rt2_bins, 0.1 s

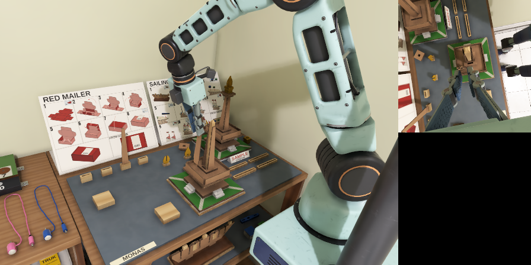R 473 49 268, 3 -34 -94, -100 -8 0, 15. Base. Camera -141 525 674, 69 -55 -48, -59 -81 8

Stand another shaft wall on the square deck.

0 125 124 125 128 128 123 234 128 128 128
